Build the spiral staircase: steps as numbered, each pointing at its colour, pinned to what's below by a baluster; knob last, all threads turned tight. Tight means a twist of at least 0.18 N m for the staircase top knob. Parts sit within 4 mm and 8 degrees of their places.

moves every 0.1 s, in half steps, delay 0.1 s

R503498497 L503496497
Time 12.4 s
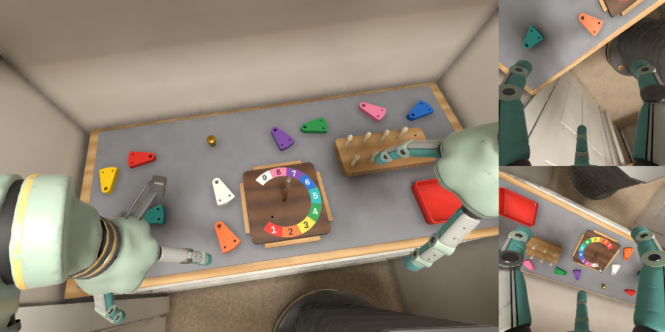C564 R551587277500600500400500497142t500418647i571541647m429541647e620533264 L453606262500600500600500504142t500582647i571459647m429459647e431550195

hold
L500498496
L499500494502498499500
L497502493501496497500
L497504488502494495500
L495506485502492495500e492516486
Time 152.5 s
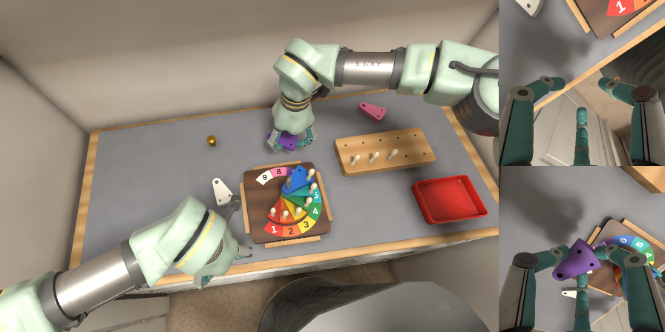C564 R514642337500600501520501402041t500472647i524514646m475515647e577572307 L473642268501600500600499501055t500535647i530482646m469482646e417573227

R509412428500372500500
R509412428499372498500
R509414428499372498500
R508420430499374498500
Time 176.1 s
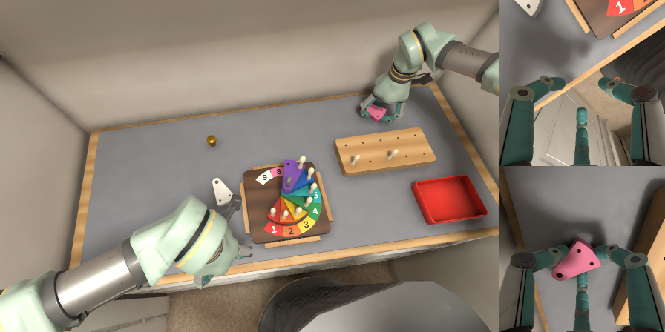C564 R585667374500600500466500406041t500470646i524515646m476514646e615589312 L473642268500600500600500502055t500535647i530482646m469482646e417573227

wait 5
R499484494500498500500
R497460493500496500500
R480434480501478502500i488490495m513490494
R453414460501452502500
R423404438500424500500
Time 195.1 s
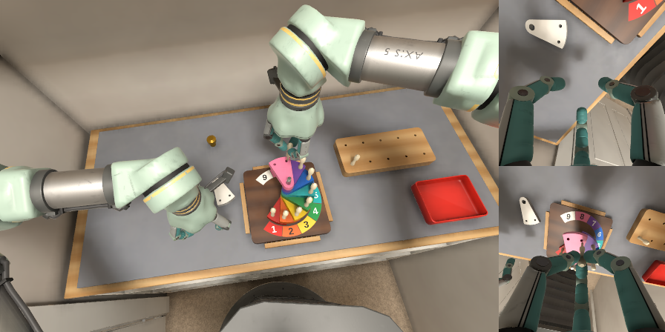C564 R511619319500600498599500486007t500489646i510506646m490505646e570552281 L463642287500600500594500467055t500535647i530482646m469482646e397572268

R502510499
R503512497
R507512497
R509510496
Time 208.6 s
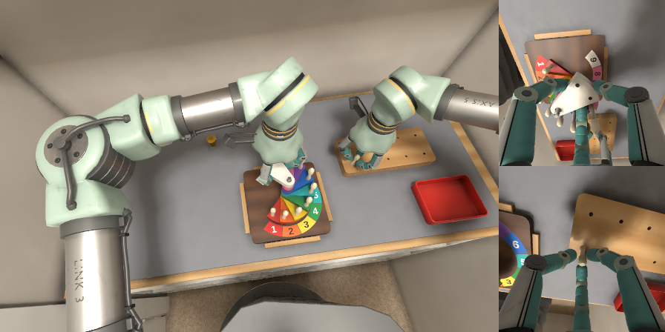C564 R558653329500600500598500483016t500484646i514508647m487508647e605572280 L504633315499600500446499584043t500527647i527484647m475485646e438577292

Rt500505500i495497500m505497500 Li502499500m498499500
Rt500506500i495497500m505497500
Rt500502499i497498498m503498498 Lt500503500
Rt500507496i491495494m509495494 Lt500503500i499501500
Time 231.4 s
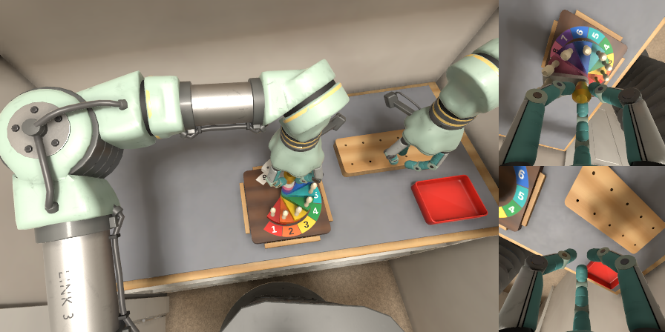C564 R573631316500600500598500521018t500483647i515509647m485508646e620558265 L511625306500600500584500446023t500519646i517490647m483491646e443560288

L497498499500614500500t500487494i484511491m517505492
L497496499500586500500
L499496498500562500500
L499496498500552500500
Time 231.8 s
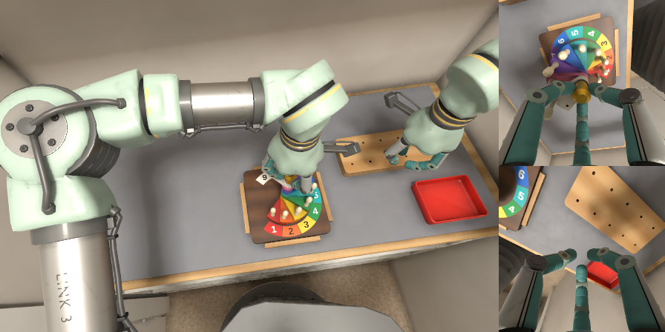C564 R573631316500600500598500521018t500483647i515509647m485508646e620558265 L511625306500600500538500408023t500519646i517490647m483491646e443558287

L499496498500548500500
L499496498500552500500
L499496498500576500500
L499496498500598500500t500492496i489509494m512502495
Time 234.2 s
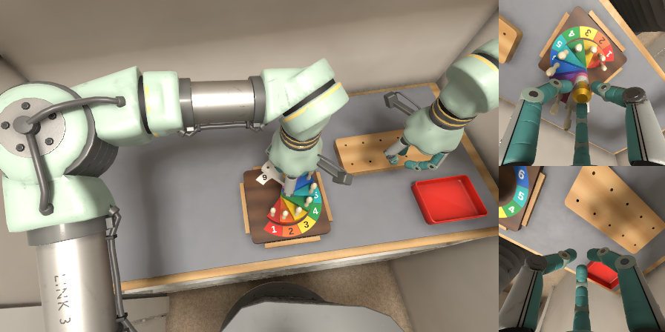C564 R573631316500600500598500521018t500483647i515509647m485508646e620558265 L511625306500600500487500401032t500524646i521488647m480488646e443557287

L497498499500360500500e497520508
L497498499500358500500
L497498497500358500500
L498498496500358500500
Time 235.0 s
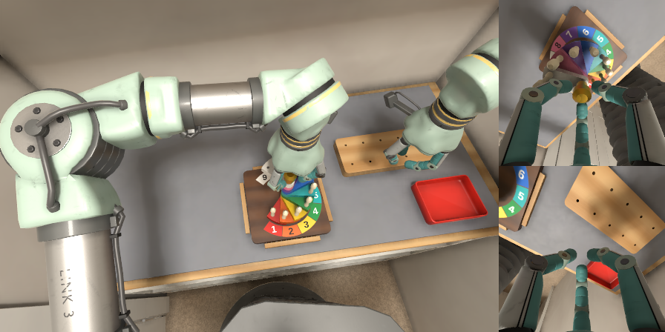C564 R573631316500600500598500521018t500483647i515509647m485508646e620558265 L511625306500600500599500483033t500524646i521488647m479488647e443561288

L499498498500356500500
L499496498500358500500
L499498498500358500500
L498498496500358500500
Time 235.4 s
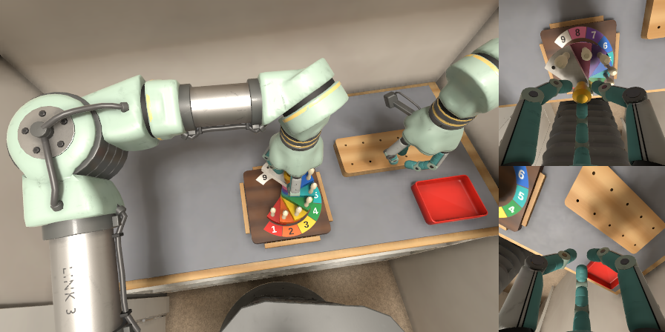C564 R573631316500600500598500521018t500483647i515509647m485508646e620558265 L511625306500600500581500558033t500524646i521488647m479488647e442563289

L498498496500358500500
L498498496500358500500
L499498498500356500500e500532509
L499496498500356500500
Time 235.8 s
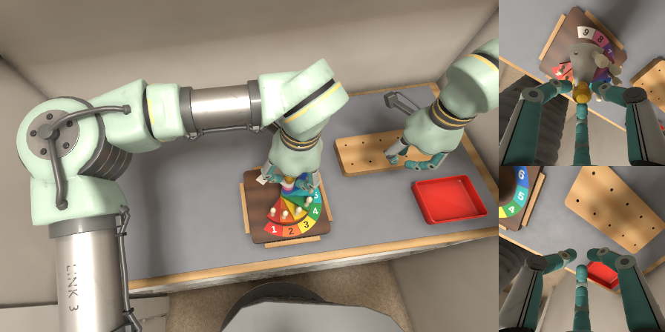C564 R573631316500600500598500521018t500483647i515509647m485508646e620558265 L511625306500600500517500599033t500524646i521488647m479488647e442566290

L497498499500356500500
L497496499500358500500
L498498496500358500500
L498498496500358500500
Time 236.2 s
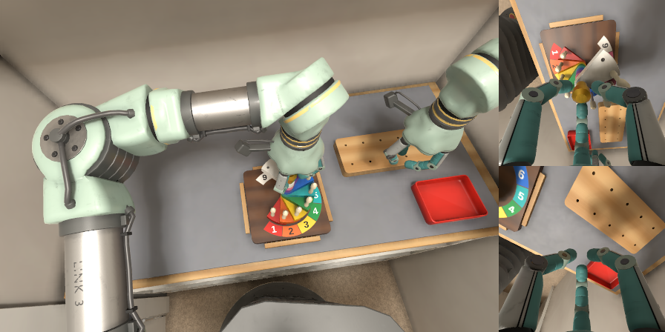C564 R573631316500600500598500521018t500483647i515509647m485508646e620558265 L511625306500600500442500581033t500524646i521488647m479488647e442570291

L498498496500380500500
L499498498500422500500
hold
hold
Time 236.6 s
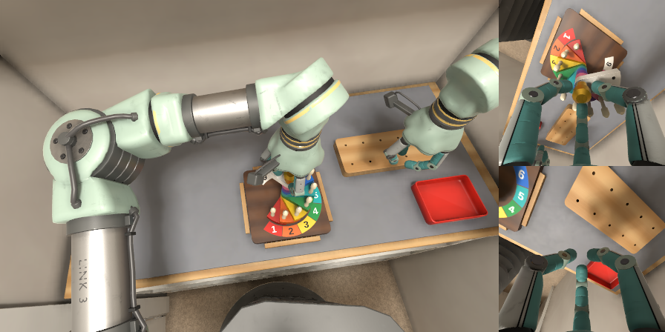C564 R573631316500600500598500521018t500483647i515509647m485508646e620558265 L511625306500600500406500534033t500524646i521488647m479488647e442574292

hold
hold
Lt500496500i495502499m504502500
Lt500495500i494503499
Lm504502500
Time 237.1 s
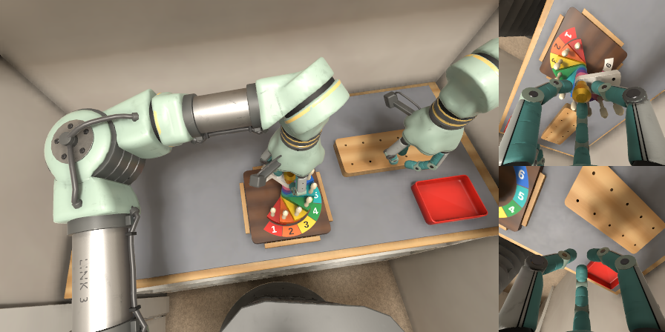C564 R573631316500600500598500521018t500483647i515509647m485508646e620558265 L511625306500600500405500531032t500524646i521489647m480488647e442574292

Lt500495500i499500500m504502500
Lt500498499i497502499m503502499
Lt500493496i490506495m509505495
Lt500491495i487508493m512507493
Lt500491496m511506494
L498496496500506500500i488507494
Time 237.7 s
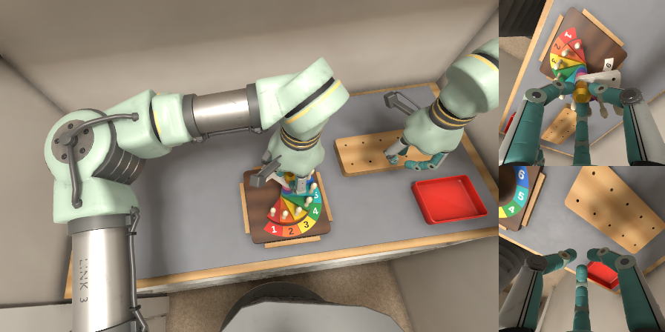C564 R573631316500600500598500521018t500483647i515509647m485508646e620558265 L511625306500600500405500531023t500519646i517490646m483491646e442574292

L498496496500544500500
L498496496500586500500
L498496496500620500500
L498496496500636500500
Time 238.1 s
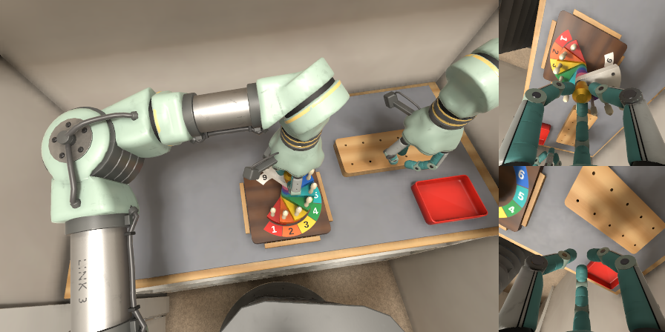C564 R573631316500600500598500521018t500483647i515509647m485508646e620558265 L511625306500600500416500555023t500519646i517490646m483491646e442573292

L499496498500640500500
L499496498500642500500
L499496498500642500500
L498496496500644500500
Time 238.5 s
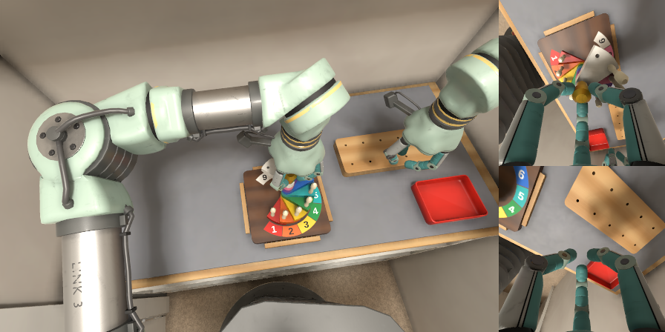C564 R573631316500600500598500521018t500483647i515509647m485508646e620558265 L511625306499600500478500597023t500519646i517490646m483491646e442569291

L497496499499644498500
L497496499499644498500
L497496499499642498500
L499496498502642499500t500492497i490508495m512504495
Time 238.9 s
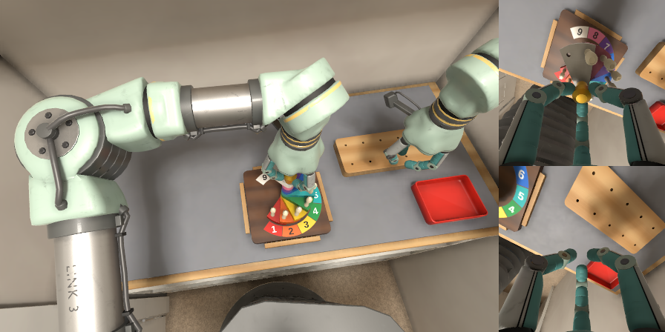C564 R573631316500600500598500521018t500483647i515509647m485508646e620558265 L511625306500600499554501584023t500519646i517490646m483491646e442565290

L498496496502642499500
L498496496502642499500
L497498499500644500500
L497496499500644500500i489508494
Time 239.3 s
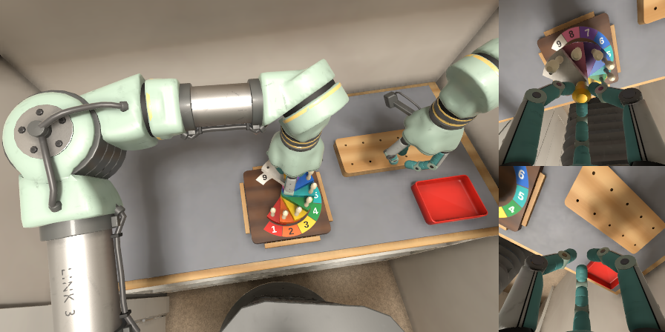C564 R573631316500600500598500521018t500483647i515509647m485508646e620558265 L511625306500600500597500522023t500519646i517490646m483490646e443562289

L499496498500644500500
L499496498500642500500t500491496i488509493m513506493
L499498498500642500500t500492497i489508495m512505495
L499496498500642500500
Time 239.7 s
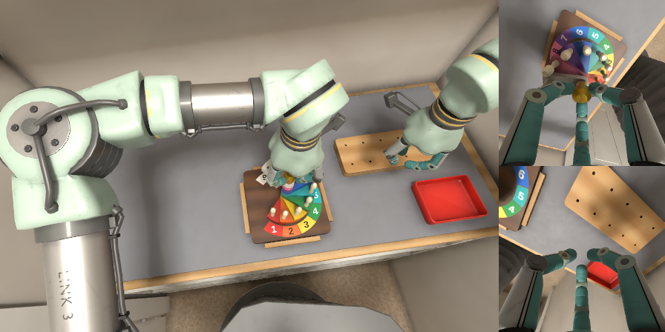C564 R573631316500600500598500521018t500483647i515509647m485508646e620558265 L511625306500600500585500447023t500519646i517490646m483490646e443560288

L499496498500642500500t500491496i489509494m513505494
L499498498500644500500t500492496i490508494m512505494
L499498498500644500500
L499496498500636500500t500491496i488509493m514506493
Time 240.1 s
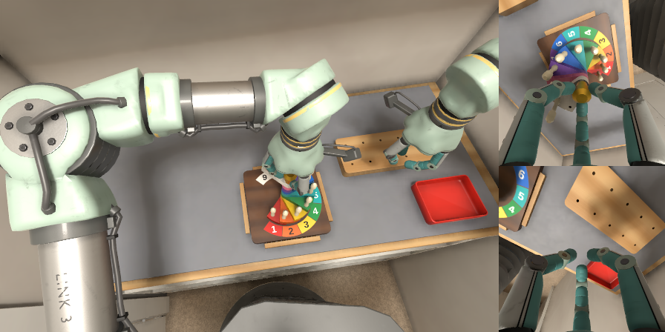C564 R573631316500600500598500521018t500483647i515509647m485508646e620558265 L511625306500600500522500403023t500520646i517490646m483491646e443558287

L499496498500600500500t500492497i490508495m512504495
hold
hold
hold
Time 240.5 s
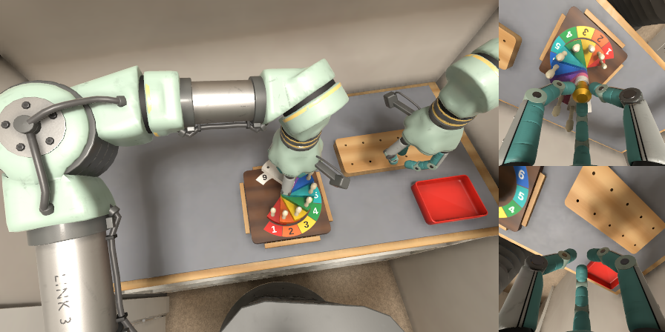C564 R573631316500600500598500521018t500483647i515509647m485508646e620558265 L511625306500600500470500404023t500520646i517491646m483491646e444556287

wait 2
Lt500496498i494504497m506502497
Lt500499500i499500500m501500500
Lt500502500i501499500m499499500
Lt500503500i503499500m498499500
Lm498499500
Li502499500
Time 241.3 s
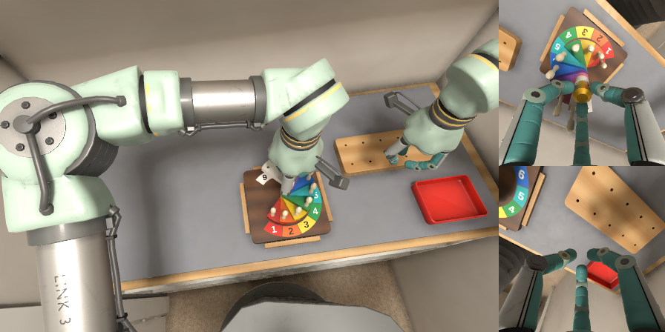C564 R573631316500600500598500521018t500483647i515509647m485508646e620558265 L511625306500600500469500405028t500523646i519490647m481490647e444556287

Lm499499500
Li501499500m499499500
L498498496500478500500t500501500m499499500
L498498496500436500500
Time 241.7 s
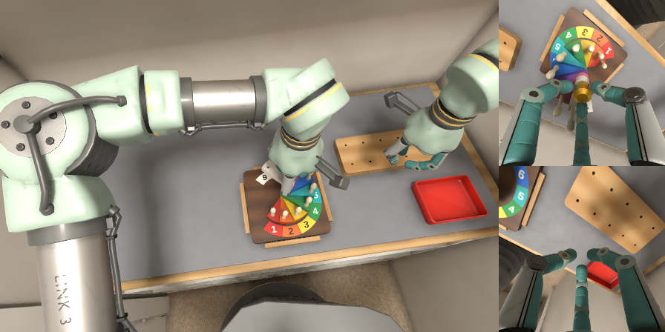C564 R573631316500600500598500521018t500483647i515509647m485508646e620558265 L511625306500600500470500405031t500523646i521489647m480489647e444556287

L498498496500396500500i500499500
L497498497500370500500e497520508
L497498499502360499500
L497498499502358499500
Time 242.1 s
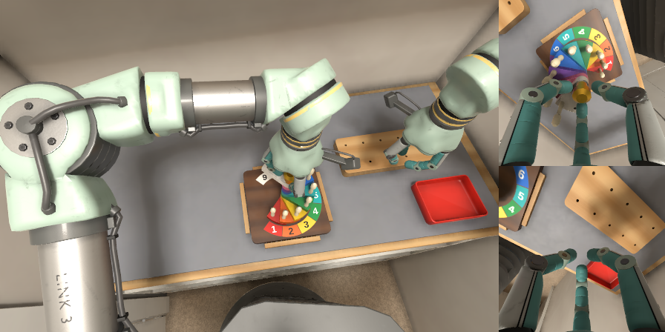C564 R573631316500600500598500521018t500483647i515509647m485508646e620558265 L511625306500600500523500403032t500524646i521488647m479488647e444557287

L499498498502358499500
L498496496500358500500
L498498496500358500500
L498498496499356498500
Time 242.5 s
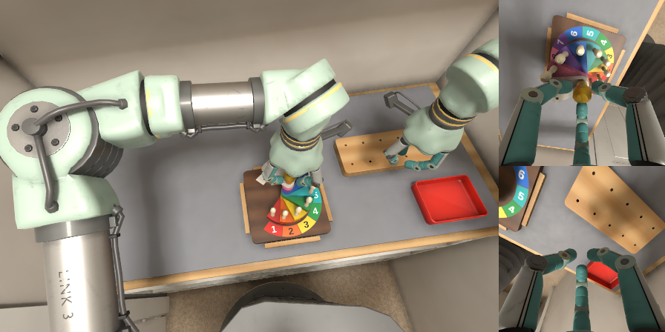C564 R573631316500600500598500521018t500483647i515509647m485508646e620558265 L511625306500600500585500447032t500524646i521488647m479488647e443560288

L499498498500356500500
L499498498500356500500
L499498498500358500500
L498498496500358500500
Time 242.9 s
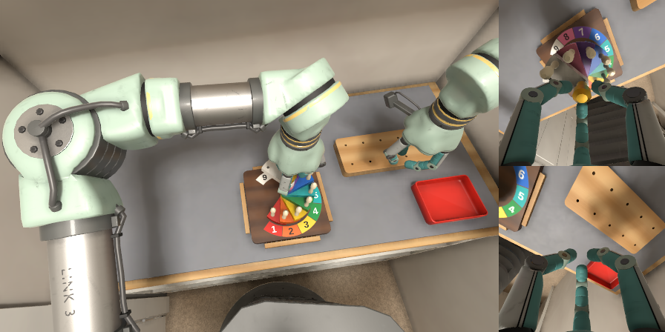C564 R573631316500600500598500521018t500483647i515509647m485508646e620558265 L511625306500600500597500523032t500524646i521488647m479488647e443562289

L498498496502358499500
L498498496500358500500
L499496498500358500500
L499496498500358500500
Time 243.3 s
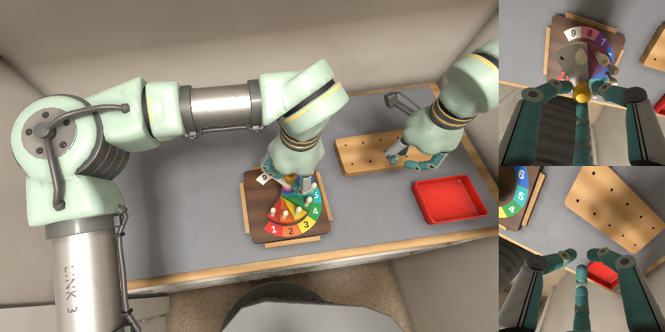C564 R573631316500600500598500521018t500483647i515509647m485508646e620558265 L511625306500600500553500585032t500524646i521488647m479488647e442564290

L497498499500356500500
L499498498500356500500e502528508
L497498497500356500500
L498498496500358500500
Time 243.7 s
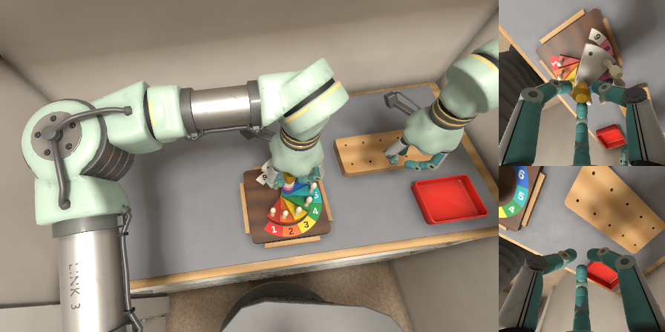C564 R573631316500600500598500521018t500483647i515509647m485508646e620558265 L511625306500600500477500597032t500524646i521488647m479488647e442567290

L499496498500358500500
L498498496500358500500
L499498498500380500500
L499498498500422500500
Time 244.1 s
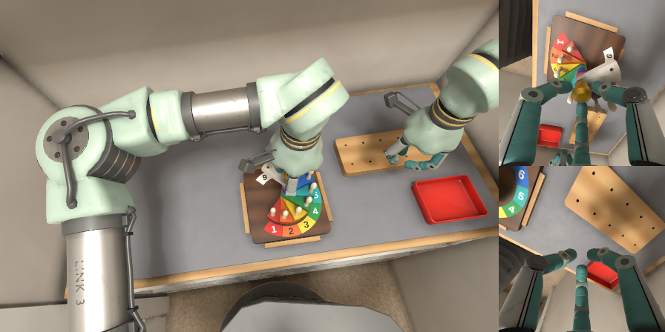C564 R573631316500600500598500521018t500483647i515509647m485508646e620558265 L511625306500600500415500553032t500524646i521488647m479488647e442571292

hold
hold
hold
hold
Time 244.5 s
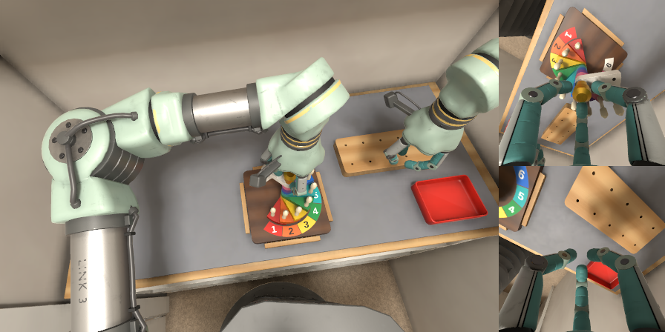C564 R573631316500600500598500521018t500483647i515509647m485508646e620558265 L511625306500600500405500531032t500524646i521488647m479488647e442573292

Lt500496500i496502500m504502500
Li496503500
L497498497t500495500i496503500m504503500
Lt500498500i495503500m505503500
Lt500498499i496502498m504502498
